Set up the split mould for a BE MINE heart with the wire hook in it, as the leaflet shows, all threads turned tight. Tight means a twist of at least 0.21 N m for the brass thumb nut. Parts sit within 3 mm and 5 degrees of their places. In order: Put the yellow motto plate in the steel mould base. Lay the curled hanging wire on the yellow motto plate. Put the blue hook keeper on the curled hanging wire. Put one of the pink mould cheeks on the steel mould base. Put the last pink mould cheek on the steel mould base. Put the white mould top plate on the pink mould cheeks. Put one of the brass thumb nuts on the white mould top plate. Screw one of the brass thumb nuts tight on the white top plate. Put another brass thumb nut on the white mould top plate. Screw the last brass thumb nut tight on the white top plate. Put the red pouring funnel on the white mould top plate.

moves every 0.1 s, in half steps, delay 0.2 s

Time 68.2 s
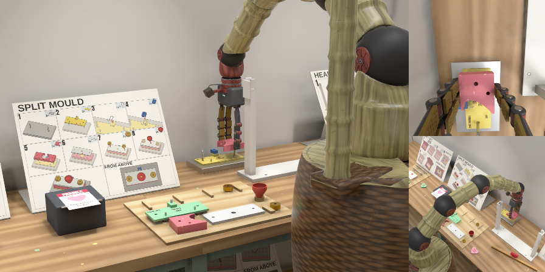C515 R515629724500600501548501412059e548501642

R501494496
hold
hold
hold
hold
hold
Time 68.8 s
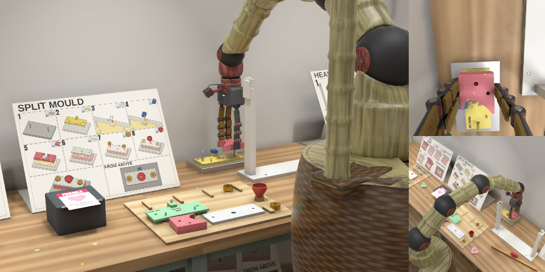C515 R515629724501600500548500412059e547501642

hold
R499496496
hold
R499500496
R499502498
R499502498
R501506498
R501512498
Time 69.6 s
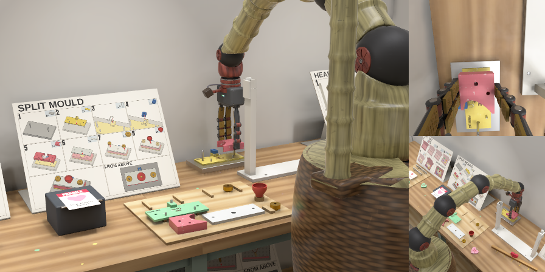C515 R515629724501600500548500412059e547502642

R501516498
R499496498
hold
hold
R503496497
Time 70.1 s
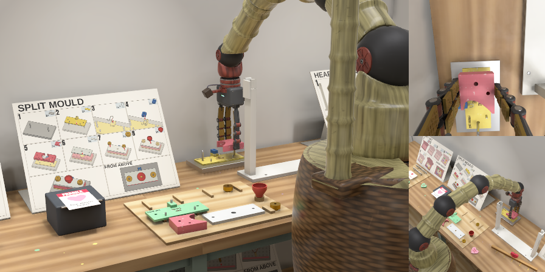C515 R515629724501600500548500412059e547502642

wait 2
R501496498
hold
R501498498
R499498498
R499500498
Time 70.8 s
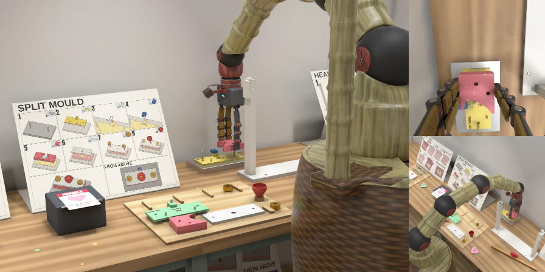C515 R515629724501600500548500412059e547502642

hold
R499498498
R499498496
hold
R501498496
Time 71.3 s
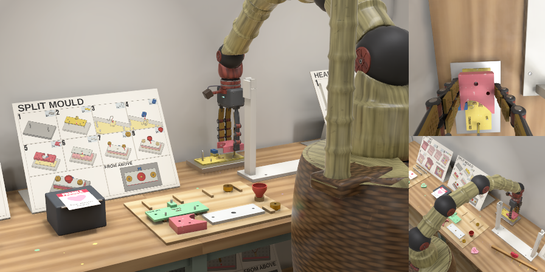C515 R515630724501600500548500412059e547502643

R503498497
R503500497
R503500497
R504500499
R502498499
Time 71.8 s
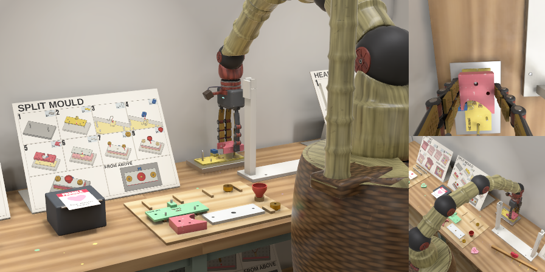C515 R515631724500600500548500412059e547502643

R500498500
hold
R498496499
R499496496
R498498494
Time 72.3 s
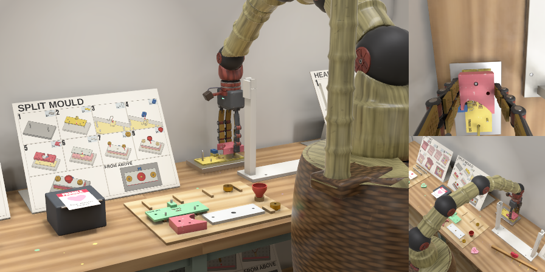C515 R515631724501600500548500412059e547503643

R500498494
R503498495
hold
R505500496
R506500498
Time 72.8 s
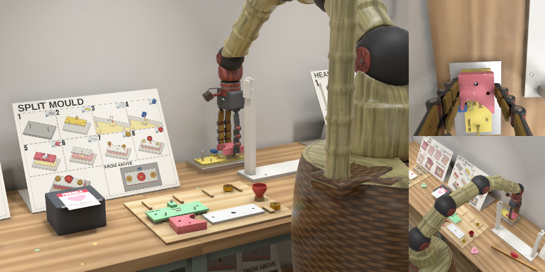C515 R515632724500600501548500412059e547503643

R504500499
R502500499500500500500
R500500500
R498498501
R498496499
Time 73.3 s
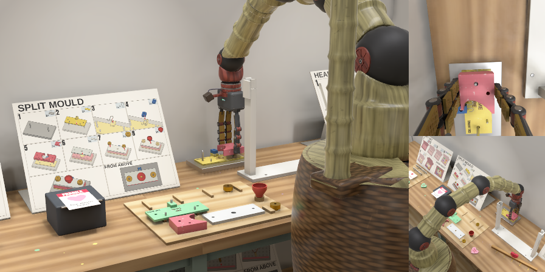C515 R515633724500600500548500412059e547504643

R498496494
R501498496
hold
R503498497
R501498498
